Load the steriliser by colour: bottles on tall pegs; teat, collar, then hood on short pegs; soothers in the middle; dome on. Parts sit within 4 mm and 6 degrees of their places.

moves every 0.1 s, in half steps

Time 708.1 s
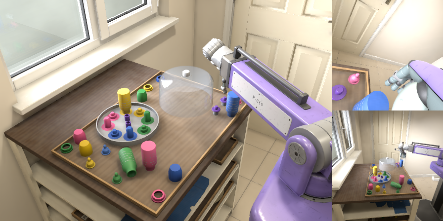C538 R568679518501600500594499533063t515508622i521587623m504587623r488587620l472588605e553630482

R500520500500502500500
R500532500
R501538501
R501534501
R501530499
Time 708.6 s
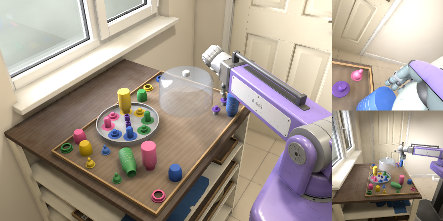C538 R568687518501600500595499532063t515508622i521587623m504587623r488587620l472588605e553636483

R500520500
R500516500
R500510500
R501508499
hold
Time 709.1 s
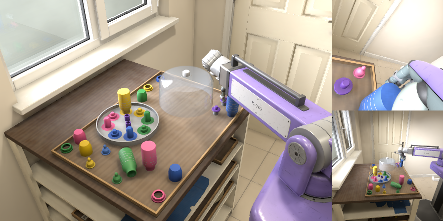C538 R568691518501600500595499532063t515508622i521587623m504587623r488587620l472588605e553639483

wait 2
Rt500504500i500499500m500497500r500498500l500497501
Rt500505500i500495500m500495500r500494500l500496501
Rt500505500i500492500m500495500r500491500l500496501
Ri500492500m500495500r500496500l500496501
Rt500502500i500498500m500495500r500496500l500499500
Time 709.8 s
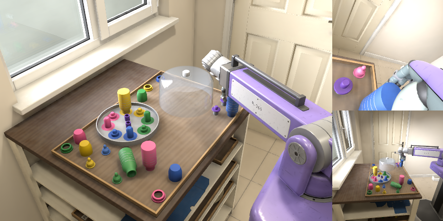C538 R568691518501600500595499532054t515513622i521581623m504582623r488580620l472584606e553639483

Ri500498500m500495500l500499500
Rt500502500i500498500m500497500l500499500
Rt500503500i500498500l500501500
Rt500502500i500502500r500498500l500499501
Rt500509499i500499500m500497500r500496500l500496501
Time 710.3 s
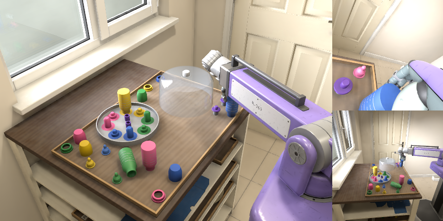C538 R568691518501600500595499532048t515515622i521579623m504578623r488577620l472582606e553639483

Rt501515497i500495500m500495499l501493501
Rt501517496i500493499m500493498
R500496500t501516496i500491499m500491498
R500492500i500490499m500490498r500498500l500497501
R500476500t500513497i500492499m501491498
